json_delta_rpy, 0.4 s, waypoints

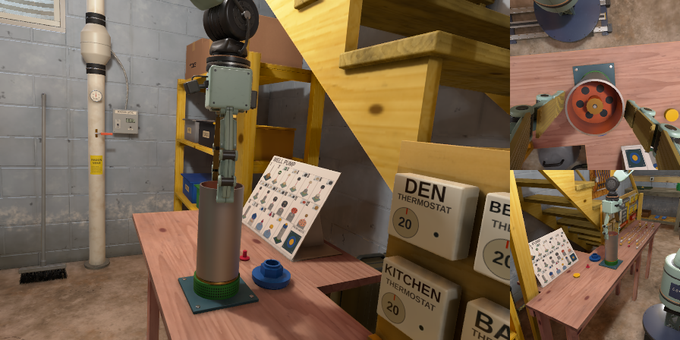R 176 -505 241, 0 0 -100, 98 -20 0, 108. Camera -472 -287 386, 90 -41 -15, -40 -91 7

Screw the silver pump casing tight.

{"arm": {"position": {"x": -0.1, "y": 0.0, "z": 0.0}, "rotation": {"roll": 0.0, "pitch": 0.0, "yaw": -0.4}, "grip": 0.49}}
